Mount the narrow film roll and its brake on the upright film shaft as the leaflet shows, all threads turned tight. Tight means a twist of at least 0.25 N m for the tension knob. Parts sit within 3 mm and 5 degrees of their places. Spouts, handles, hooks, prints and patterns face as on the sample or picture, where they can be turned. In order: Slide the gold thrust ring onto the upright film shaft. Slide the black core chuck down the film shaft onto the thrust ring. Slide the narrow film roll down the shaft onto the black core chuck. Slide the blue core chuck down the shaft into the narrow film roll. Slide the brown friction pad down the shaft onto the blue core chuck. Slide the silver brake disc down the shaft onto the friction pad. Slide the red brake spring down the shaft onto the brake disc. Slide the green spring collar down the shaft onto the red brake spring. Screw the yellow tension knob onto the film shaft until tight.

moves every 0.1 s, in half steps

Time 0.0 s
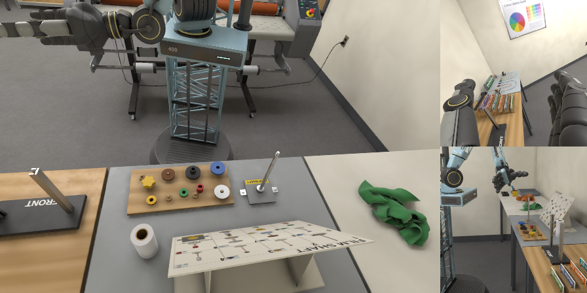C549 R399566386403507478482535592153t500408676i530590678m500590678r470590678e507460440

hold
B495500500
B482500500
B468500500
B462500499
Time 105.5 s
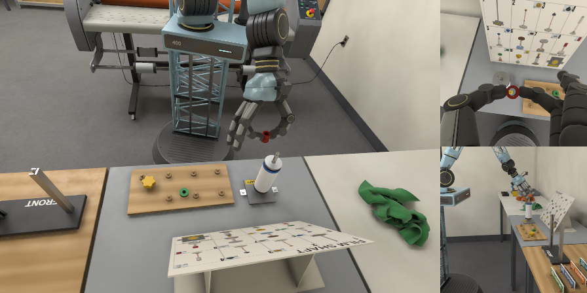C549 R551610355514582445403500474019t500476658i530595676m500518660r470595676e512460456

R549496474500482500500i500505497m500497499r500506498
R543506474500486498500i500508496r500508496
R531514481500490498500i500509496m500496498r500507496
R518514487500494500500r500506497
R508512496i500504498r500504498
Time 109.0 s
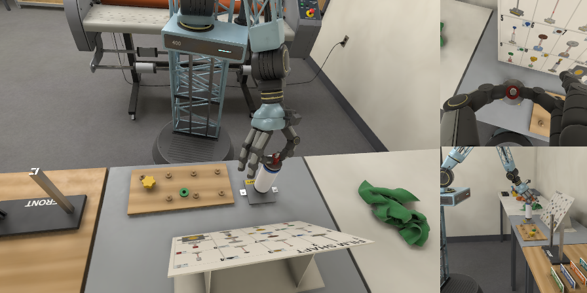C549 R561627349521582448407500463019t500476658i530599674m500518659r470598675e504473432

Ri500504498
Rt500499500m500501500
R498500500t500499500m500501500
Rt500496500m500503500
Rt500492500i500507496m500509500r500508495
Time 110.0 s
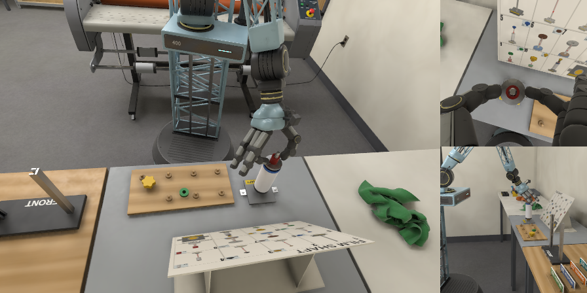C549 R561628349521582448407500463042t500466657i530622659m500531660r470621660e504473432

hold
R500498502i500503497r500502498
R498492506
R496484512r500501499
R489472520i500504496
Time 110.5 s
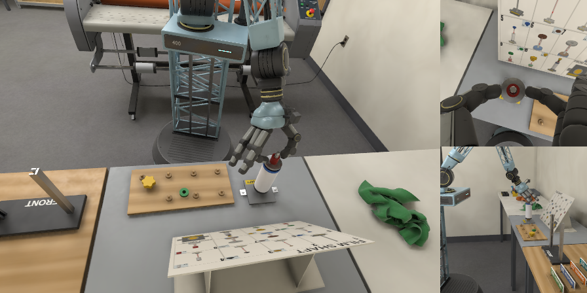C549 R560626351521582448407500463043t500466658i530622660m500532660r470624657e504472433

R483464527502498502500
R471476527504492504500
R461494525508488504500
R443516522512482506500
R429528523514478508500
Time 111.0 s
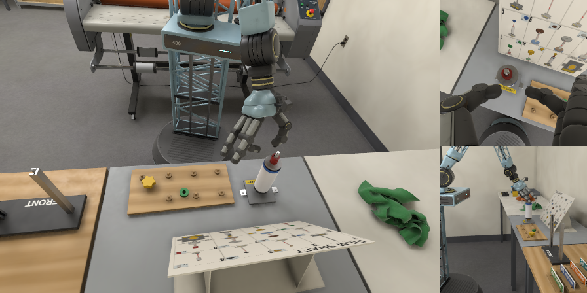C549 R552623357523586453410500455043t500466658i530622660m500532660r470624657e500466441

R418538515516474509500
R410542503518472509500
R408544491518470511500
R407544487518470513500
R409546481517470515500
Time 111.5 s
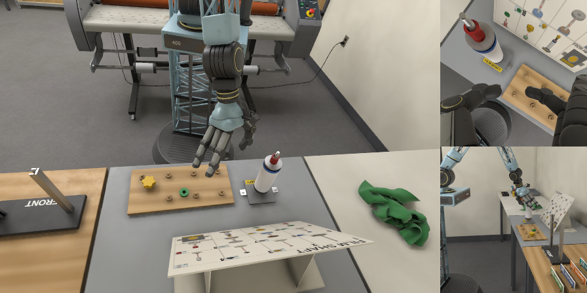C549 R529634358524593473425500434043t500466658i530622660m500532660r470624657e493470434

R411546477517470515500
R409546473515470517500
R409546471515470517500
R411546471513470520500
R411544471511472520500
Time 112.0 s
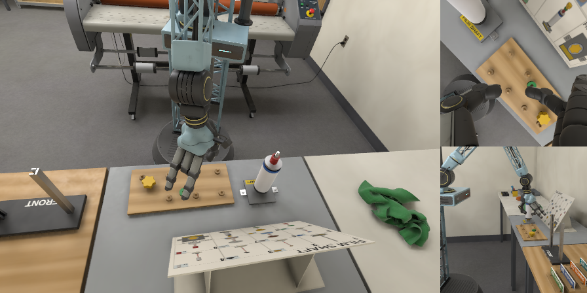C549 R505646352515599491446501416043t500466658i530622660m500532660r470624657e493481421

R417542473509474518500
R427540477507476516500
R439538480504480514500
R455534486504484512500
R470528491502490510500
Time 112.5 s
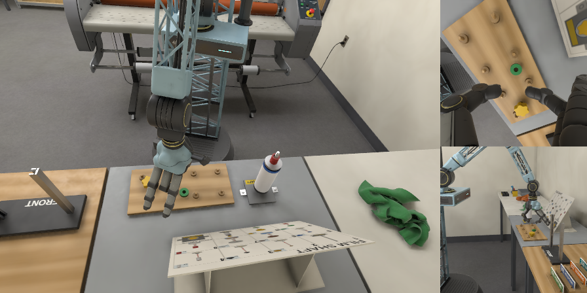C549 R487656346503600500464501407043t500466658i530622660m500532660r470624657e492491411

R482522495500494506500
R492516496
R496510498
hold
hold
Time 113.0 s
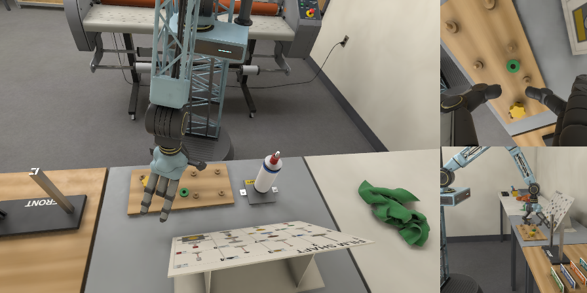C549 R485660345500600500467500406043t500466658i530622660m500532660r470624657e493494409

hold
R508506498t500502500m500499500
R518514495
R528528493
R534538491
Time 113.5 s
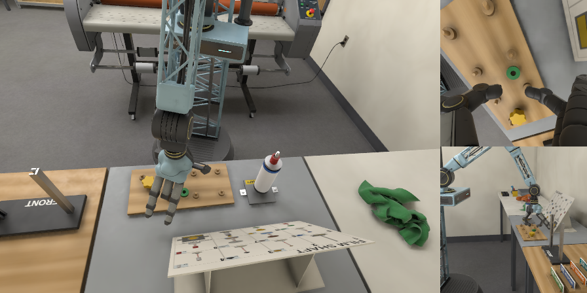C549 R489664344500600500467500406041t500467658i530622660m500531660r470624657e495497407

R528540491
R518534493
R510530498500500500500
R506526500
R502520500
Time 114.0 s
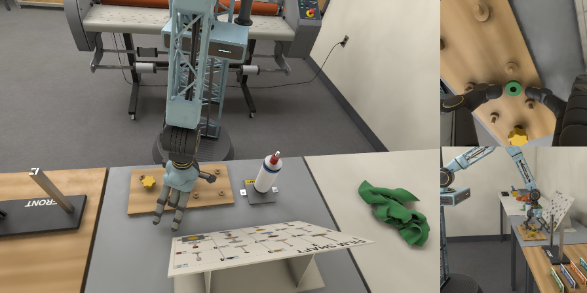C549 R493672343500600500467500406040t500467658i530622660m500531660r470624657e498504403

R500512500
hold
Rm500500501
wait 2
R500498500t500503501i500503497m500497501
R500492500t500505501m500496501
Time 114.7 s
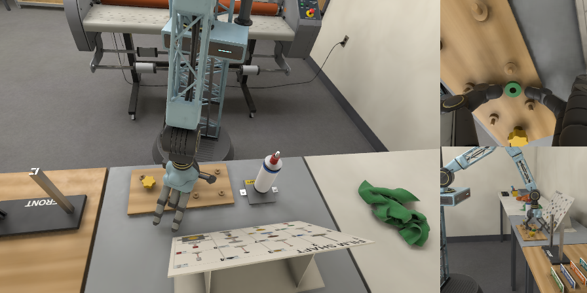C549 R493672343500600500467500406038t500469658i530622660m500530660r470624657e498504402

R500490502t500505500m500495500
Rt500504500m500495500
R500498500t500503500m500495500
Rm500495500
Rt500503500m500495500
Rt500499500m500499500
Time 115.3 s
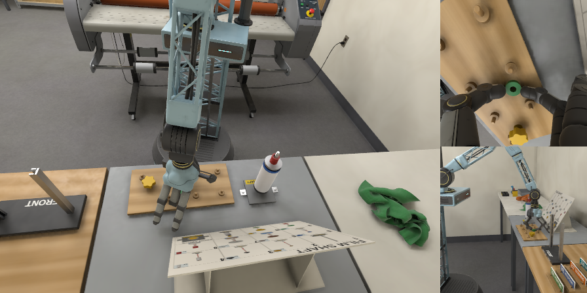C549 R493671343500600500467500406026t500473659i530621660m500523660r470624657e498503403

Rt500501498i500502498m500497498r500498502
Ri500499500m500496498r500495504
Rt500502498i500498502m500496498r500493506
Rt500503499i500498502m500496499r500492506
Ri500499501m500496499r500493505
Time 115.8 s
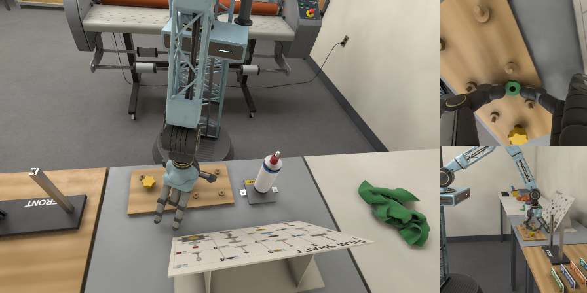C549 R493671343500600500467500406024t500473657i530617664m500521659r470618662e498503403

Rt500504499i500498502m500495499r500492506
R500498500t500505499i500496503m500494498r500493505
R500492500t500505498i500495504m500493497r500492505
R500482500t500506498i500495504m500492497r500492505
R498470500i500495503r500492505
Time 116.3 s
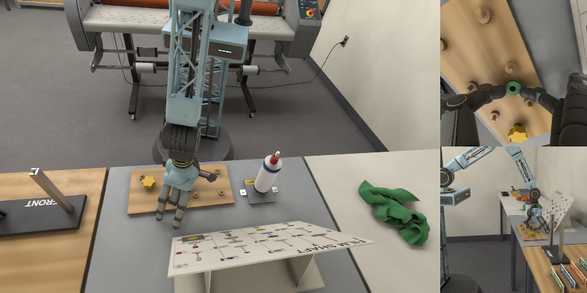C549 R493670343500600500467500406024t500474658i530612667m500521660r470607670e498502404

R500462502r500492505
R510452502500496500500i500497502r500491504
R524442501500492500500i500494503
R546430504500488500500
R564424506500482500500i500496502m500491496r500498501
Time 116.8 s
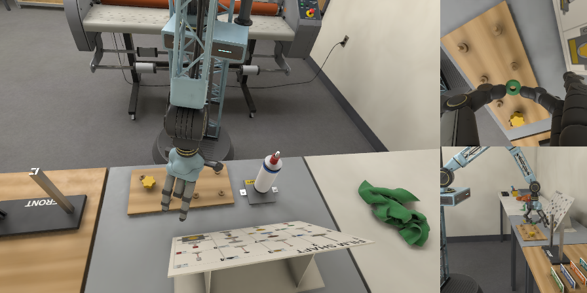C549 R497656343500600500471500404024t500474658i530603672m500521660r470596675e500493411

R578418505500478500500i500495502
R580416507502478502500i500494503
R580414507502478500500
R582414507502478500500i500495502
R580414507502478500500
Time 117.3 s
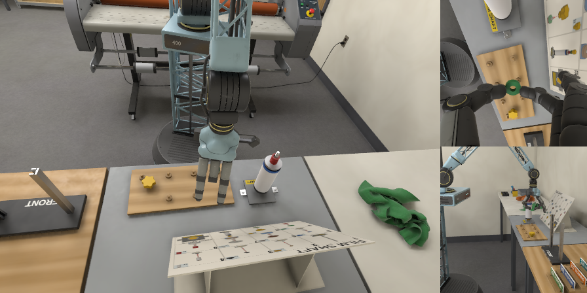C549 R518634345500600500491500400024t500474658i530597676m500521660r470595676e509481424

R582416507500478500500
R580418507500478500500
R574422507502478500500
R562436506502482500500
R554452502500486500500
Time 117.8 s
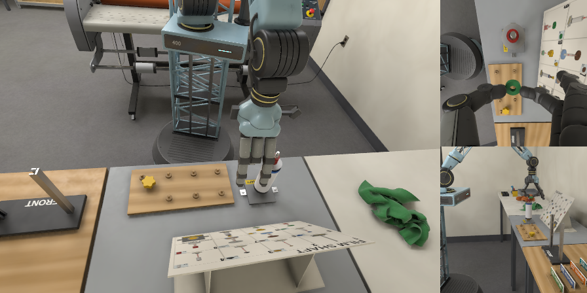C549 R538614347500600500510500400024t500474658i530594676m500521660r470595676e513473435

R540474503500490500500
R528486501500492498500
R514498502
R504504502
hold
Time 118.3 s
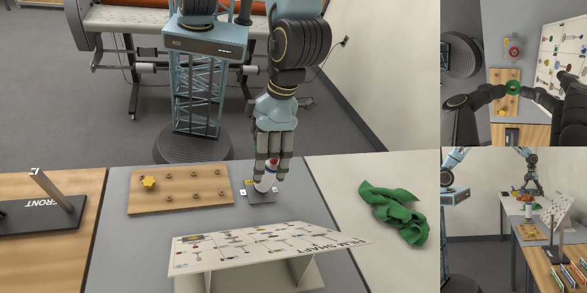C549 R544610348500600500515500401024t500474658i530594676m500521660r470595676e515472436

hold
hold
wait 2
R510500502
R522502503
R542504507
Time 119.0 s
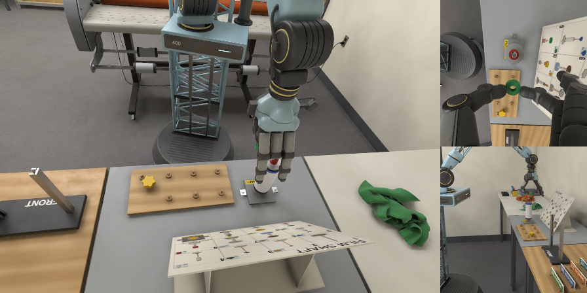C549 R546611348500600500515500401024t500474658i530594676m500521660r470595676e516472436

R554506508
R558508510
R550510508500498500500
R536510505
R520512503500500500500
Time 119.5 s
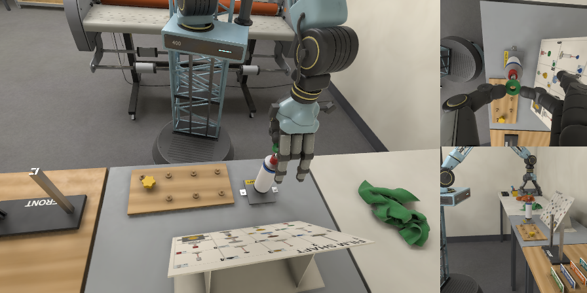C549 R559613350500600500516500401024t500474658i530594676m500521660r470595676e522475435

R508518502
R502522500
R500524500
R498522500
R498522502
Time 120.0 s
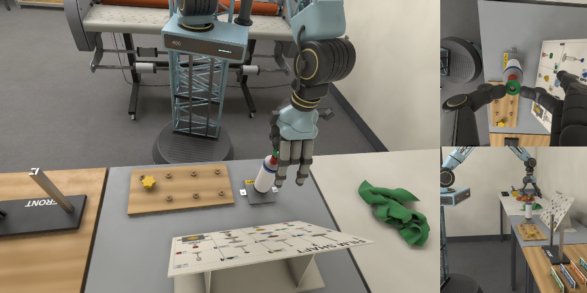C549 R560619350500600500516500401024t500474658i530594676m500521660r470595676e524477433

R500520500
R500516500
R500510500
hold
hold
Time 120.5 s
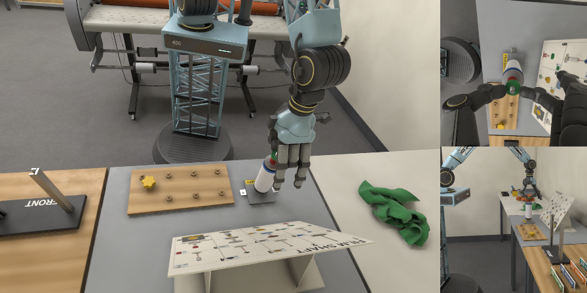C549 R560622350500600500516500401023t500474658i530594676m500521660r470595676e524478431

hold
Rt500503499m500495498
Rt500500501m500499500
Rt500499500m500501500
hold
Rt500498500m500502500
Rt500498500m500502500
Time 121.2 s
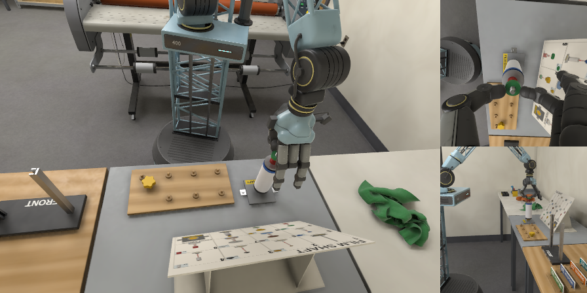C549 R560622350500600500516500401025t500473658i530594676m500522660r470595676e524479431

Rt500494500i500502499m500506500r500502499
Rt500491500i500515492m500510500r500515492
Rt500490502i500517491m500511501r500520489
Rt500491505i500517490m500511505r500517490
Rt500495503i500515490r500514490
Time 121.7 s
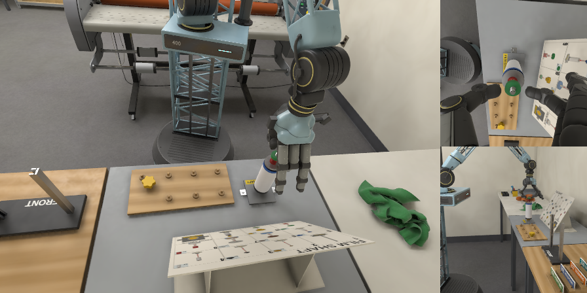C549 R560622350500600500516500401047t500463660i530610668m500534661r470612667e524479431

Ri500513490r500512491
R500494500i500510492m500501501
R500484500r500505496
R494474500500498500500
R486470500500496500500t500499500r500501499
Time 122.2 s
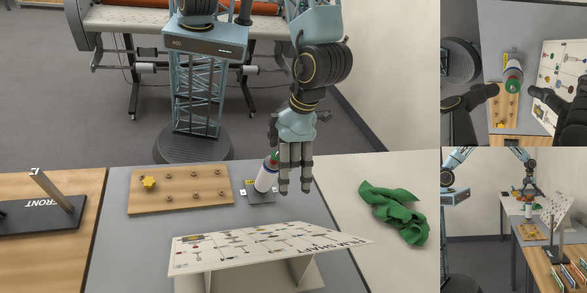C549 R560619350500600500516500401053t500461662i530624658m500538665r470624658e523477433

R470482499500492500500
R452502500500486500500
R428526501500480500500
R408540501500474500500
R396546500502468500500
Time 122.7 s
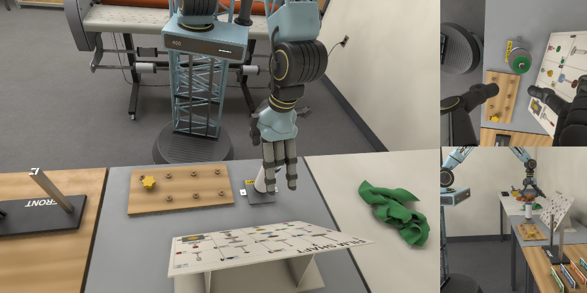C549 R546621350500600499531499405054t500460662i530624657m500538665r470624657e515476432

R392548500502462500500
R392548500500454500500
R396546502500442500500e435510476
R406540501500432500500
R418536501500428500500
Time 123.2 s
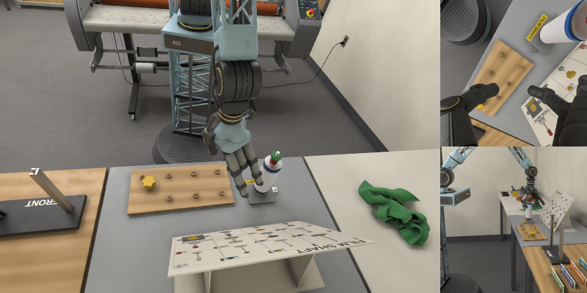C549 R519633350500600500571500429054t500460662i530624657m500538665r470624657e498478425

R428532501500428500500
R434530500500428500500
R440526500500428500500
R446526502500428500500
R448524502500428500500
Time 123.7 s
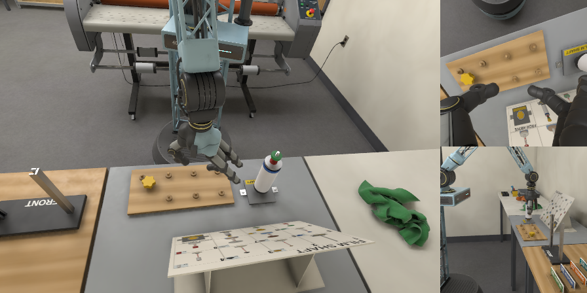C549 R502641350500600500599500487054t500460662i530624657m500538665r470624657e480483420

R450522500500428500500
R452520500500430500500
R456520500500428498500
R456520502500428498500
R454520502498428500500
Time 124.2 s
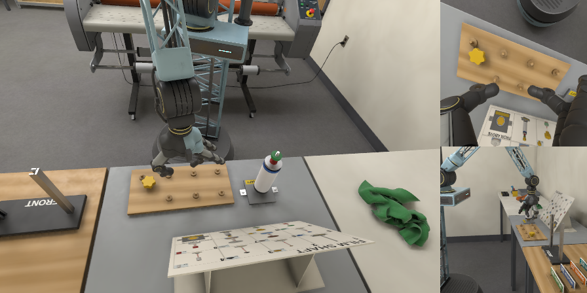C549 R490647350500600501586499551054t500460662i530624657m500538665r470624657e463488418

R456520502498428500500
R458520501500428500500
R454522500500428500500
R454524500500428500500
R458524501500432500500
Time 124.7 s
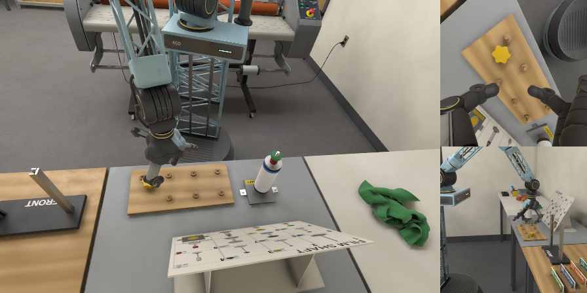C549 R478652350500600500537500593054t500460662i530624657m500538665r470624657e447495418

R464526499500440500500
R472524499500454500500
R480520501500468500500
R488514500500480500500
R494512500
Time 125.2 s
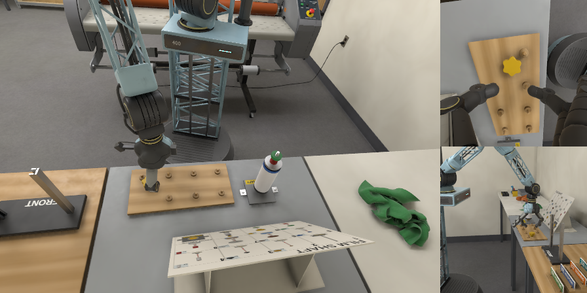C549 R471658350500600500499500600054t500460662i530624657m500538665r470624657e438501418

R498508500500498500500
hold
hold
hold
hold
R492504498
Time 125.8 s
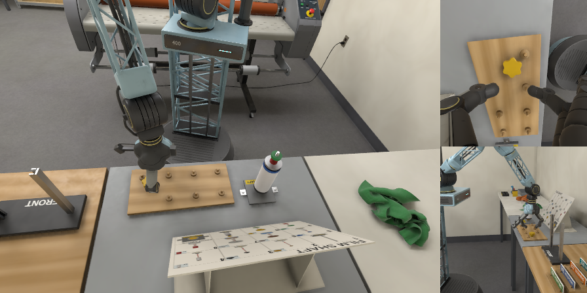C549 R471659350500600500498500600054t500460662i530624657m500538665r470624657e437502417

R482510497
R470520495
R466526495
R472530497
R480528499
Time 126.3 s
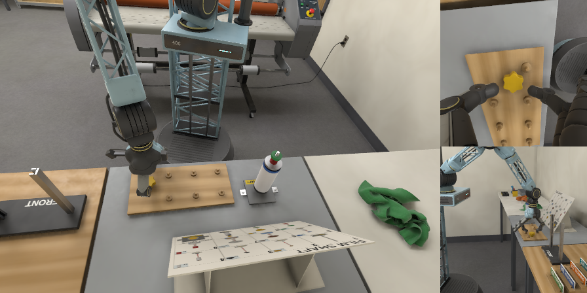C549 R464665349500600501498499600054t500460662i530624657m500538665r470624657e434506416

R488526498498500500500
R494526500
R498520500
R500510500
R500504500
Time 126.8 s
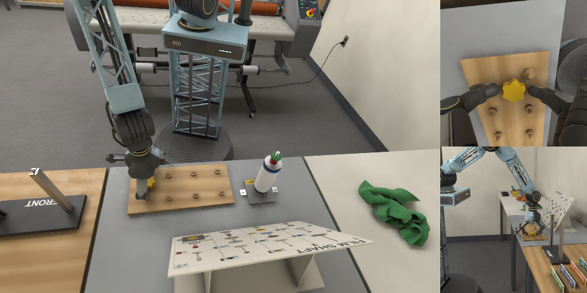C549 R463670349500600500498500600054t500460662i530624657m500538665r470624657e433510414

hold
hold
hold
Rt500502497m500498497
Rt500506496m500495496
Rt500509496m500492496
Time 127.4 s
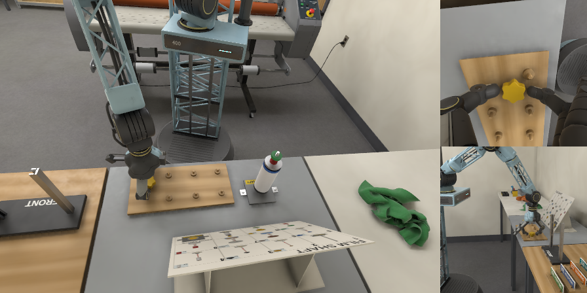C549 R463670349500600500498500600048t500463659i530624657m500534662r470624657e433510414

Rt500510498m500490498
Rt500508499m500490499
Rt500498502m500499499
Rt500495502i500499501m500495497r500498501
Rt500499501i500493506m500491496r500494505
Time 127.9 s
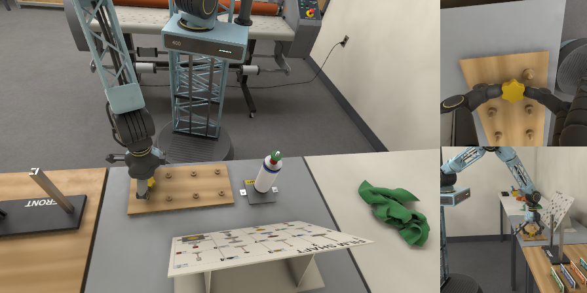C549 R463670349500600500498500600039t500466660i530624658m500528660r470623658e433510414

Rt500504499m500489495r500493506
Ri500492506m500492497r500492506
Rt500507495i500492506m500492498r500492506
Ri500492506r500492506
Rt500509495i500492505m500489498r500492505
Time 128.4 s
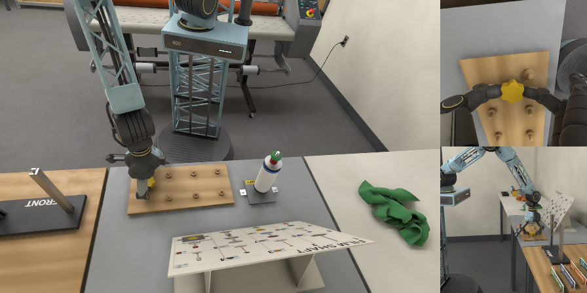C549 R463670349500600500498500600036t500467658i530612667m500526660r470612667e433510414

R500498500i500492505m500488496r500492505
R500490500i500492505r500492505
R500480500i500492505m500487495r500492505
R500470500i500493504r500492505
R502464500
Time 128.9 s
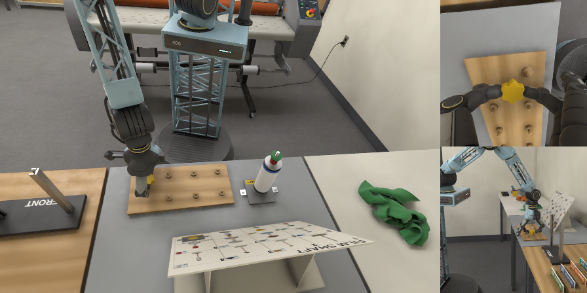C549 R462665349500600500498500600036t500467657i530600674m500526660r470600675e433507416

R510458500500498500500
R520454501500496500500
R542452501500490500500i500498501r500500499
R564452502502484500500
R584446501502480500500
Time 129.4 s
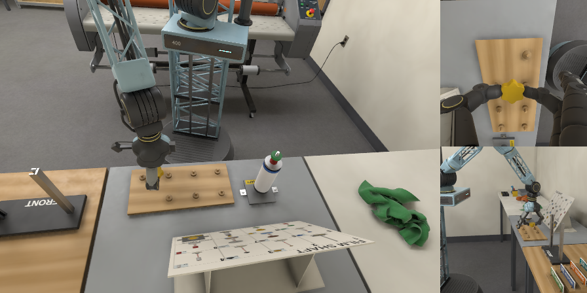C549 R473653349500600500490500599036t500467657i530598675m500526660r470597675e436500419

R594442501500478500500r500497501
R596440503500476500500
R598440503500476500500
R598440503502476500500
R598440503502478498500
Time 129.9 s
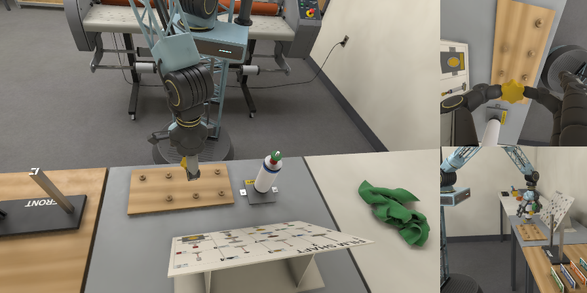C549 R498638350499600500469500595036t500467657i530597676m500526660r470595676e447492420

R596440501500478498500
R596440501500476498500
R598440503500476500500
R598440502500476500500
R596440501500478500500
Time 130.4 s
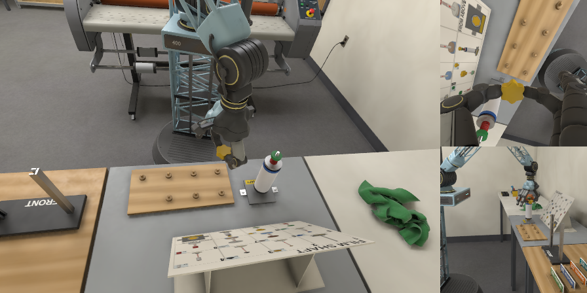C549 R524622350500600500449500586036t500467657i530597676m500526660r470595676e458487420

R596440503502476498500
R596440501502476498500
R594442503500478500500
R592444503500478500500
R586452503500480500500e529510483
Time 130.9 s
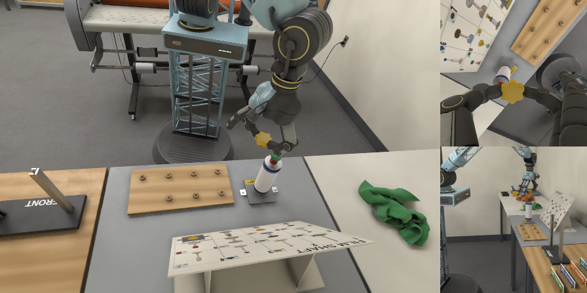C549 R548607351500600500433500574036t500467657i530597676m500526660r470595676e468486419

R568464500500484500500e511522476
R554476500500486498500e509522478
R540486501500490498500e511514486
R530496501500494500500
R516504499500496500500
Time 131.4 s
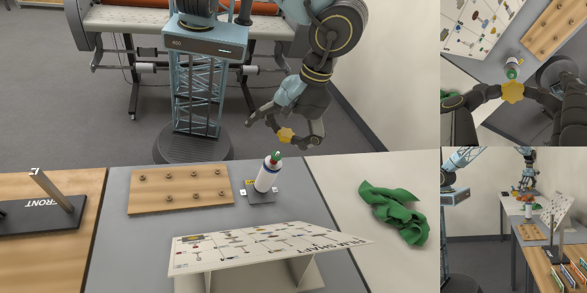C549 R560602351499600500426499567036t500467657i530597676m500526660r470595676e473490414

R504506500
hold
hold
R500500500
hold
R500500500
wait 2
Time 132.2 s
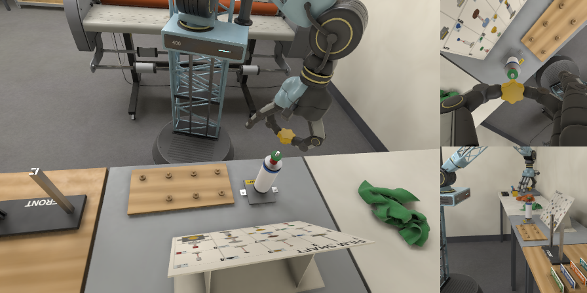C549 R560603351500600500426500567036t500467657i530597676m500526660r470595676e473491413

hold
R500508500
R500518500
R498534500
R498542500
R500542500
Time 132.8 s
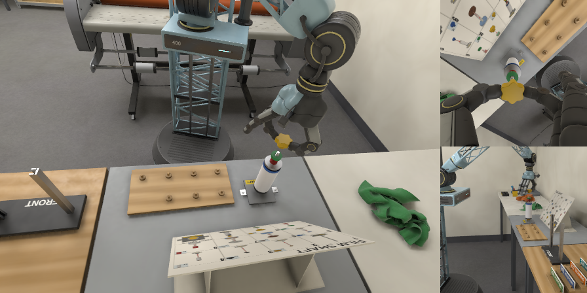C549 R560609351500600500426500567036t500467657i530597676m500526660r470595676e473493411

R500536502
R500526502
R498520502
R498512500
R500508500
